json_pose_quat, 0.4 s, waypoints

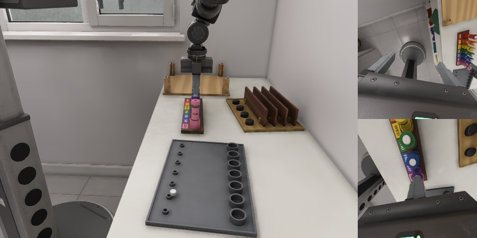R 368 -466 143, 0 0 -100, 47 -88 0, 0. L 457 11 418, 0 0 -100, 0 -100 0, 110. Camera -478 -911 473, 77 47 -42, 52 -85 0
{"right": {"position": [0.368, -0.466, 0.143], "rotation": [0.001, 0.971, 0.240, 0.001], "gripper": 0.000}, "left": {"position": [0.457, 0.011, 0.418], "rotation": [0.000, -1.000, 0.000, 0.000], "gripper": 0.110}}

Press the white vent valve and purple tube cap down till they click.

{"right": {"position": [0.366, -0.465, 0.126], "rotation": [0.000, 0.971, 0.241, -0.001]}, "left": {"position": [0.457, 0.010, 0.418]}}
